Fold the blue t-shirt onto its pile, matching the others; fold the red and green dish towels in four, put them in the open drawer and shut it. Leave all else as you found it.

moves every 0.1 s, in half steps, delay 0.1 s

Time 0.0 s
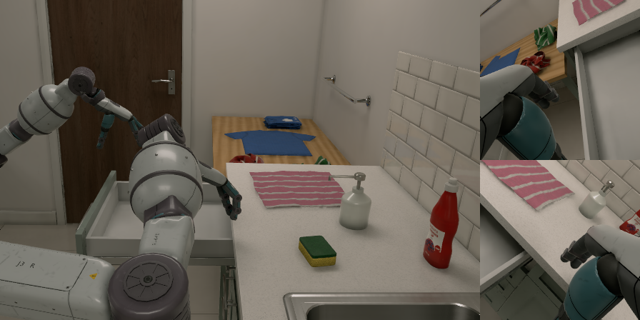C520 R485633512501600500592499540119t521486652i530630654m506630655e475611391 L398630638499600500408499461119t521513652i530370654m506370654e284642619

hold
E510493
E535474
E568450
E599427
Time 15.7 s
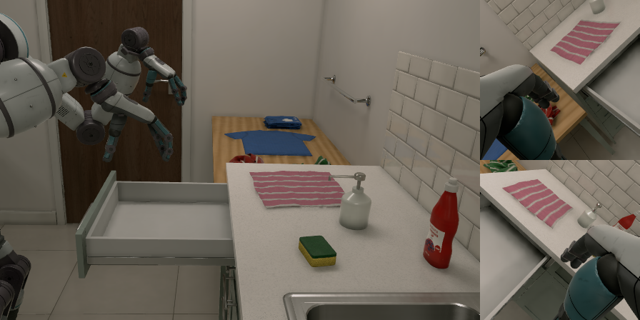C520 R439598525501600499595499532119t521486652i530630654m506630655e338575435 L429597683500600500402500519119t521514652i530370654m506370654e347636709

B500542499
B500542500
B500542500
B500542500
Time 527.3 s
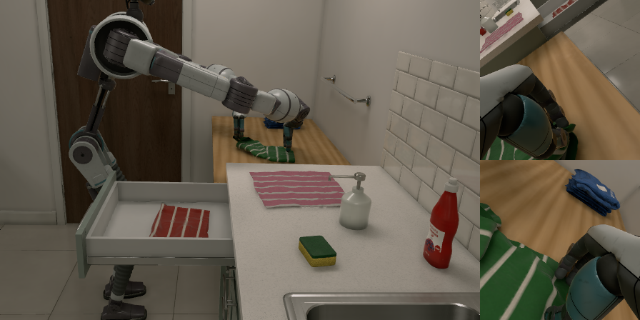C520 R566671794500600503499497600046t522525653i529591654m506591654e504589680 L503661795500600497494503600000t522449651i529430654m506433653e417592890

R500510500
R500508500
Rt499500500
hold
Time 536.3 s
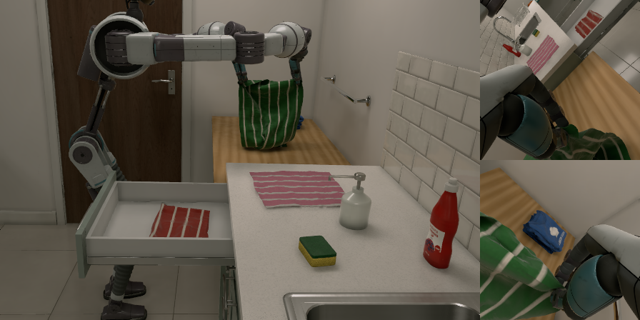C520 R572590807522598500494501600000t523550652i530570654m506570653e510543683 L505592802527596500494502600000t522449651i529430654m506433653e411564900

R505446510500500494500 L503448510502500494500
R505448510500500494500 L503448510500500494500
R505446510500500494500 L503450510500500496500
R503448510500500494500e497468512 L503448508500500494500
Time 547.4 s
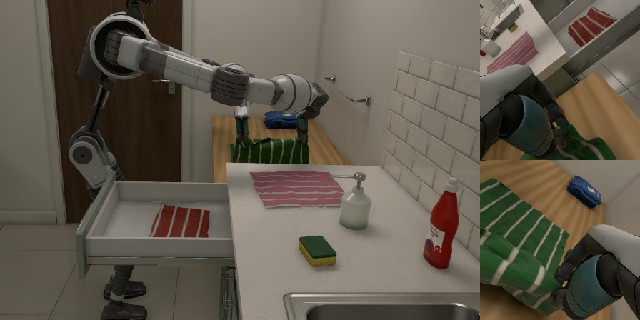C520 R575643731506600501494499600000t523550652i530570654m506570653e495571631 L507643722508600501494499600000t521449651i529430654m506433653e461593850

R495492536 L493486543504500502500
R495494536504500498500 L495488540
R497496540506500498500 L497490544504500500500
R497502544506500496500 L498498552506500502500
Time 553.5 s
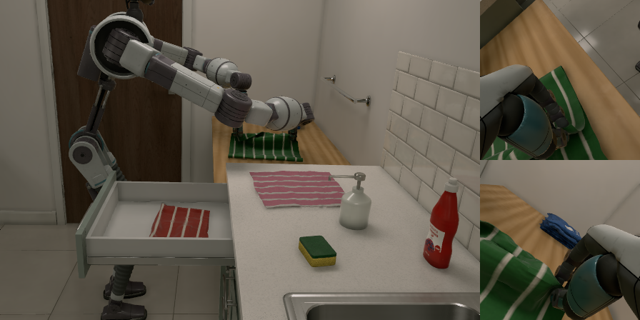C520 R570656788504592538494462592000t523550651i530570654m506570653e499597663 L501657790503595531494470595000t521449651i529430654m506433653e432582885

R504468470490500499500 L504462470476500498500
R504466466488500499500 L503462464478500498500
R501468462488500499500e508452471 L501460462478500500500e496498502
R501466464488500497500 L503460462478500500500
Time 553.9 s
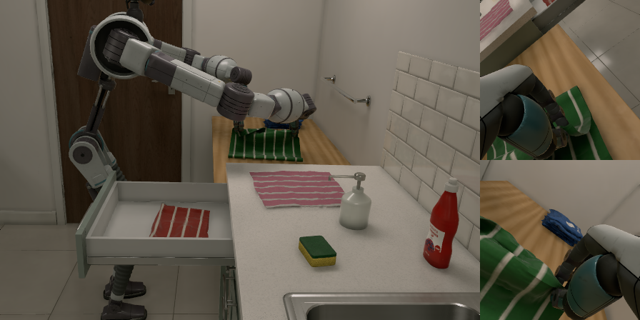C520 R571649782506595531494470595000t523550651i530570654m506570653e500589657 L502649783504599515493486599000t521449651i529430654m506433653e430583886

R503466464488500497500 L503462464478500498500
R502470466488500499500 L501466462478500498500
R502474466488502499500 L503470464478500500500
R504478466490502497500 L503476464480500499500
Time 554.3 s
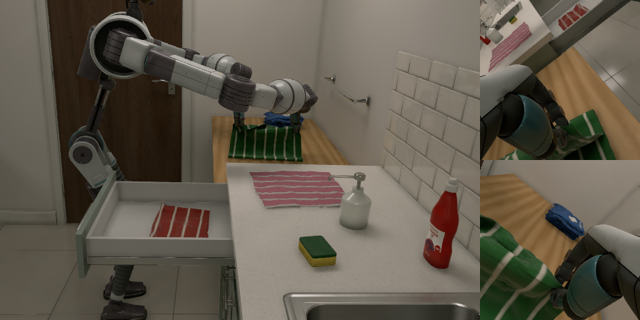C520 R571643774508597522494478597000t523550651i530570654m506570653e501580651 L503640774505600499493502600000t521449651i529430654m506433653e429583886

R502486466490500499500 L503482462480500499500
R504488470492500499500 L502486468480500499500
R502508494498500498500 L502506494482500499500
R497532518504500500500e501518512 L500532524482500499500e461528513
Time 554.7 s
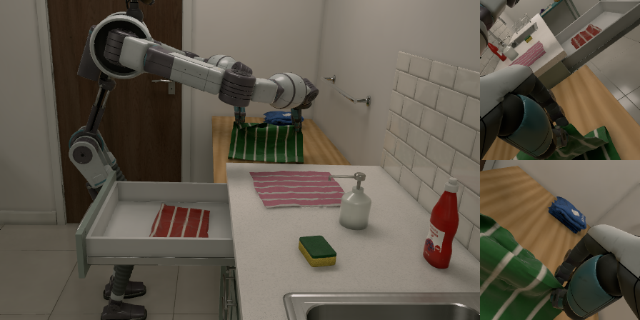C520 R572639766510598515494485599000t523550652i530570654m506570653e501575647 L504636766505599484493516598000t521449651i529430654m506433653e429587885

R496546532508500501500e499530520 L499546540480500499500e451532516
R498540532510500499500 L501546544480500499500
R498536530508500499500 L499544540484500501500
R496534526508498501500 L497542538488500501500
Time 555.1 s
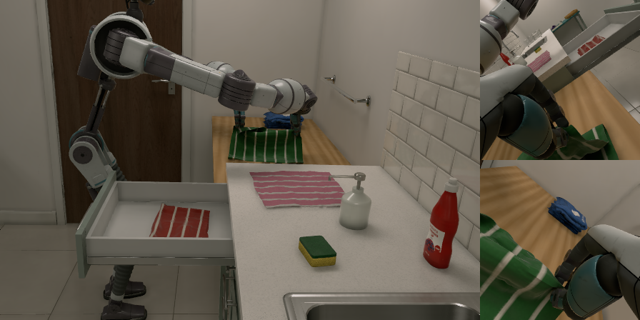C520 R572646772510597520494480598000t523550651i530570654m506570653e501580650 L503644772506595471494530595000t521449651i529430654m506433653e419594887

R498528528508498503500 L497538538490502501500
R498532526508500503500 L497540542490502501500
R498530530508500503500 L497540542488500501500
R498530528508500501500 L497542540488500503500e474518502
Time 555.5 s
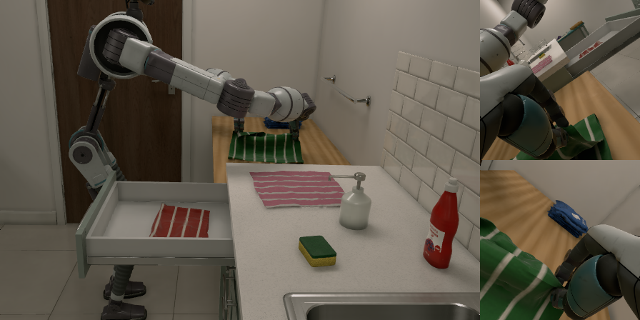C520 R571653778508596526494475597000t523550651i530570654m506570653e500588655 L503652780505593462494538592000t521449651i529430654m506433653e412600888

R498528526508500501500 L497540538492500503500
R498524522508498503500 L498540534494500502500
R498526522506498506500e498522526 L498540532494502502500
R500524522506500504500e500518526 L498536530494502502500
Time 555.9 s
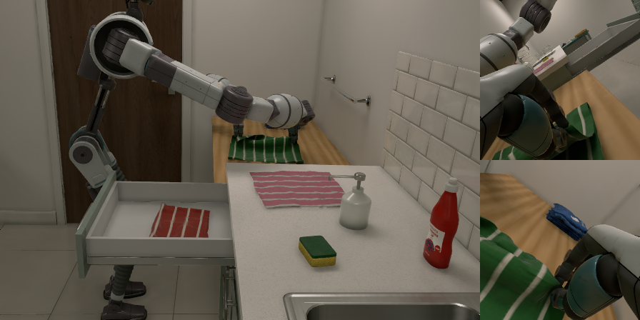C520 R570659784505595531494469595000t523550651i530570654m506570653e499595661 L502660788503590456493544589000t521449651i529430654m506433653e407604888

R499516514504500502500 L501522520
L501508508
L498502498500500500500
hold
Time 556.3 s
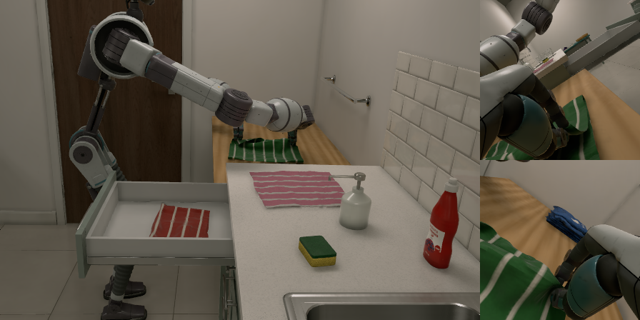C520 R570662787503594534494466594000t523550651i530570654m506570653e498597664 L502665792502588453494547588000t521449651i529430654m506433653e405606888

hold
hold
hold
hold
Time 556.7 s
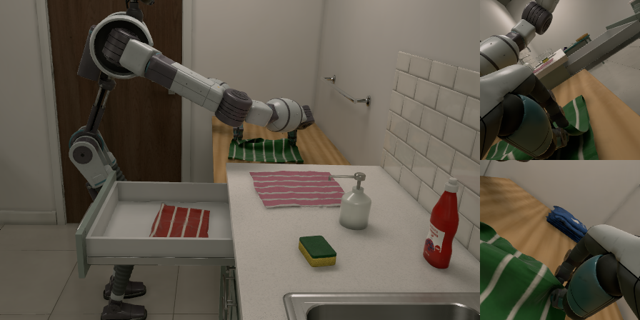C520 R570662787503594534494466594000t523550651i530570654m506570653e498597664 L502665792502588453494547588000t521449651i529430654m506433653e405607888

R500496502 L500496504
L501496508
R500496502t499499500i500501500m500504501 L501496508t501502500i500499500m500494501
R500498500t499486501i500512501m500513501 L498498506t500516502i500488501m500484502
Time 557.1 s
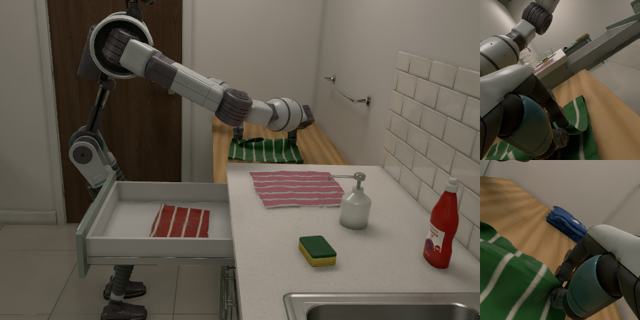C520 R570662787503594534494466594000t523550651i530570654m506570653e499597664 L502665793502588453494547588000t521449651i529430654m506433653e405606888

Rt499477502i500519501m500518501 L501496508t500525502i500480501m500483501
R500498496t499478502i500518501m500516501 L501496508t500523502m500483501
R500498496m500509500 L501498508t500513500
L500498506
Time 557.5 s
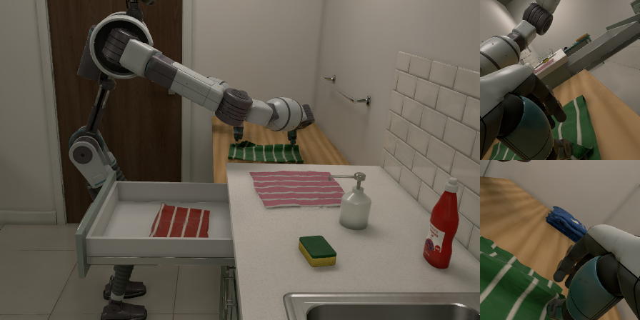C520 R570661787503594534494466594036t522530653i530587655m506587654e499597664 L502664795502588453494547588036t522470654i529413655m506415654e404606888

R500498500 L500498506
R500496498 L499496508
L499496508
R500498498 L501496508
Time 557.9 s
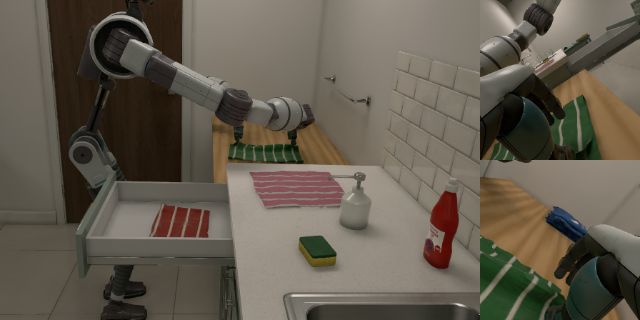C520 R570661786503594534494466594045t521525654i530591655m506590654e499597664 L502664796502588453494547588044t522474653i529410655m506409655e404605889

R500498498 L500498506
R500496496 L501496508
R500488498 L500490506
R500480500 L500480504
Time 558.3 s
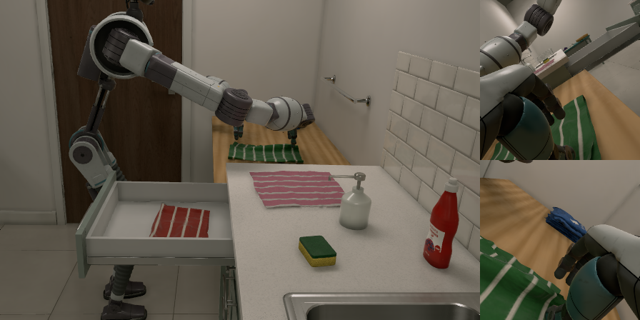C520 R570660786503594534494466594045t521525654i530591655m506590654e499596663 L501663797502588453494547588044t522474653i529410655m506409655e403605889

R502466500 L500468502e501480510
R500460500 L498462502
R500472500 L498472502
hold
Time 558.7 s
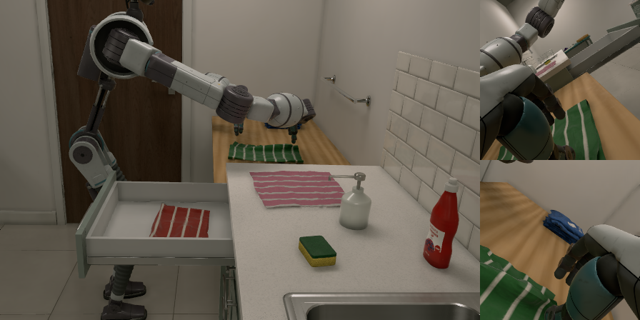C520 R570654786504594534494466594045t521525654i530591655m506590654e499593661 L502657798502588453494547588044t522474653i529410655m506409655e403601891

R500502500 L500500500
hold
hold
L500500500
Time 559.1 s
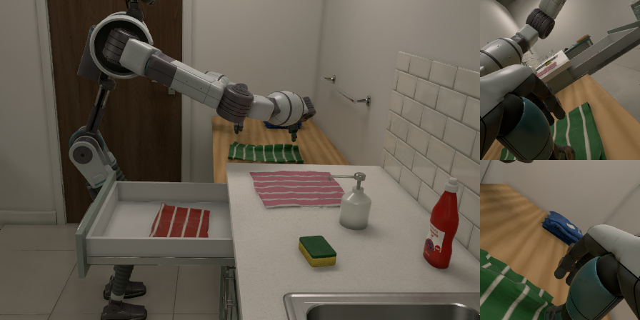C520 R570653786503594534494466594045t521525654i530591655m506590654e500593661 L501656798502588453494547588044t522474653i529410655m506409655e403601891

R495500492498506502500t500499500i500501500m500502501 L506500502502494502500t500502500i500498500m500498500
R491498481496520506500 L514498503506484506500
R486496469495530508500m500501500e498464440 L520496503509476509500
R483494465495532510500e500452438 L522496500511472511500
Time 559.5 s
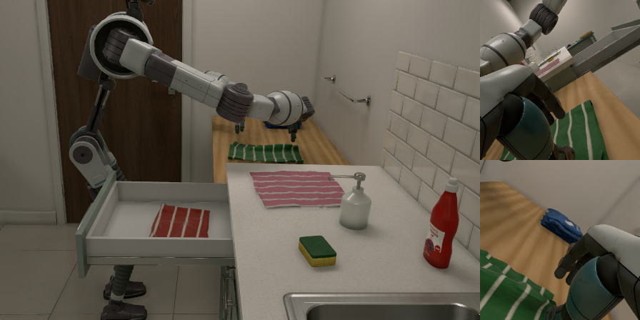C520 R569653784503594533501467595047t521525654i530591655m506592655e499591657 L503656799503589455488545589047t522476653i529408655m506408655e403600892

R481492465495532510500 L522496500511472511500
R482496467495532508500 L522496502511472509500
R484494467495532508500 L522496504511472509500
R482496467495532510500 L522498504511474509500e509468509
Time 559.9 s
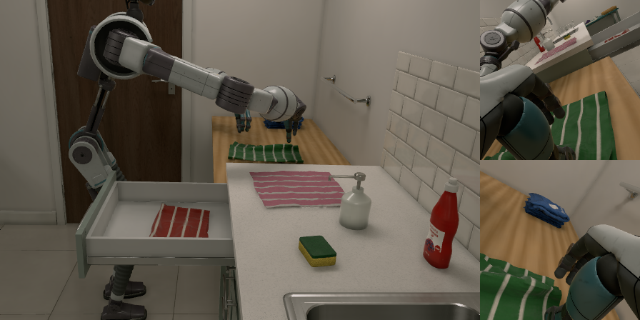C520 R565652776504596527526472593047t521524654i530592655m506592654e499580645 L508655799504593463467536587048t521476653i529408655m506407655e403596894

R482494467495532510500 L522498502511474509500
R482494467493530511500e496456474 L522496502511472509500
R482498467493530513500e488492471 L522498500511472509500
R482498467495532512500 L522498502513474509500
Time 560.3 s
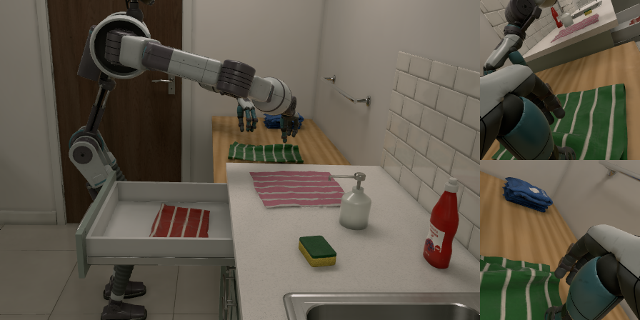C520 R561651769503597522548479585047t521524654i530592655m506592654e499567639 L513655801503596471447526581048t521476653i529408655m506407655e406589896

R480500471495534508500 L524502500513472509500
R470510478492532505500 L526508498510470505500
R465518484492532503500 L528512498508468503500
R465516488492532503500 L528514498508468503500
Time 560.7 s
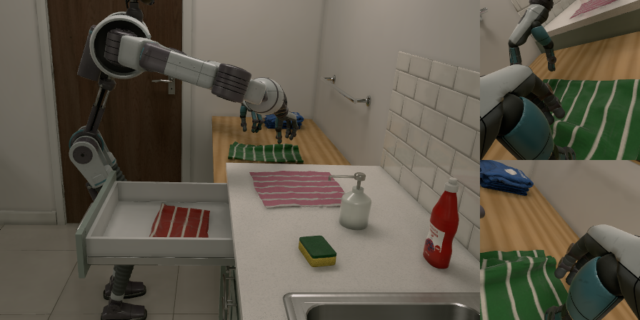C520 R557652763501598517568486572047t521524654i530592655m506592654e496570632 L518656801502598480430516570048t522476653i529408655m506407655e410585895

R465516486492530503500e492524495 L530514498508466501500
R465518484492530503500e494520498 L530514498510466501500
R463520485490532503500 L530514496510468503500
R463518487490532503500 L530514498510468503500
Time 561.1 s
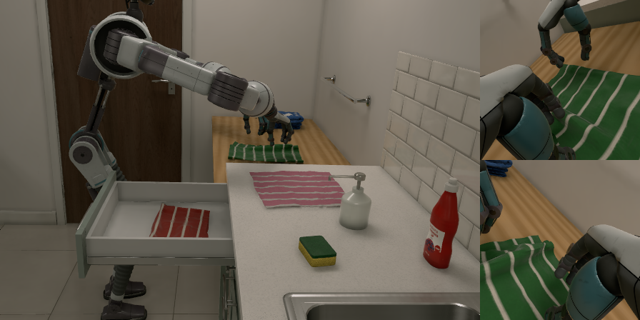C520 R549655759503599512583491555047t521524654i530592655m506592654e493576630 L524659801504599487415510552048t521476653i529408655m506407655e414587893

R463518487492530503500 L530516498508466501500
R465518486492530501500 L530516498508466501500
R465518486490530501500 L530516498510466503500e534524472
R465516486490530503500e508514524 L530514498510466503500
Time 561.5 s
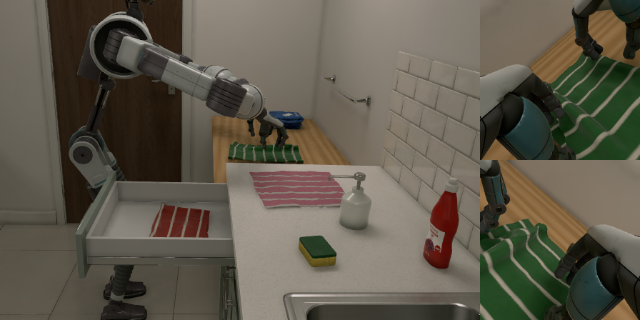C520 R542659756504600506594495534047t521524654i530592655m506592654e492582632 L531662801504600493405506530048t522476653i529408655m506407655e419593888

R471514488492524503500 L524510498508474501500
R484510495496512502500
L502502502
L498500500502500500500
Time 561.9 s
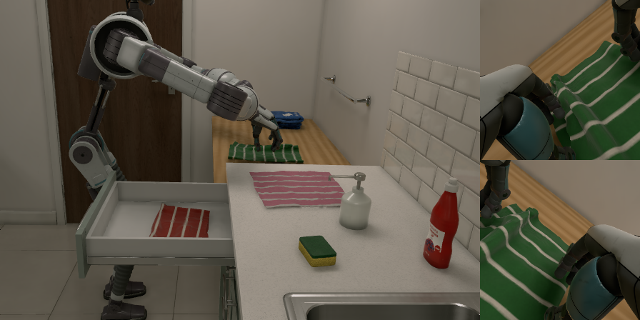C520 R536662753503600501598497518047t521524654i530592655m506592654e493585634 L536664801503600499401503513048t522476653i529408655m506407655e424596884

R500500500
L500502500
hold
hold
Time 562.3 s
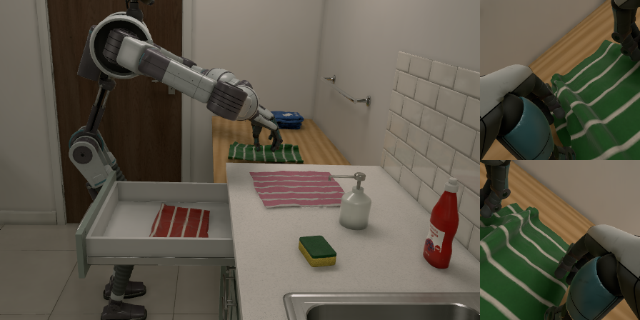C520 R536662753503600501598497518047t521524654i530592655m506592654e493585635 L535664801503600500401503513048t522476653i529408655m506407655e425596884

L500502500
hold
hold
hold
R500510500500504500500 L498512502498500500500
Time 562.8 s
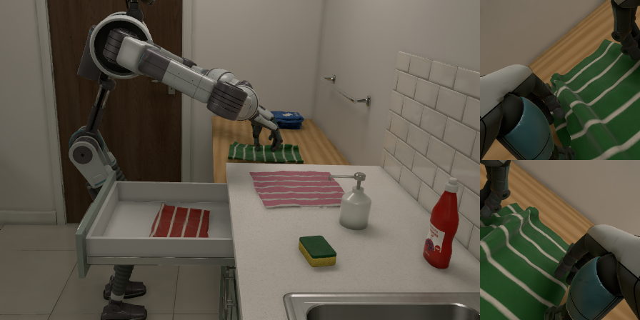C520 R536662753503600501598497518047t521524654i530592655m506592654e493585635 L536664801503600500401503513048t522476653i529408655m506407655e425596883

R498522500500508500500 L498522504496502500500
R496530502500510500500 L496528506494504500500
R496526502500508500500 L498526504
R496526502500508500500 L498528504496504500500
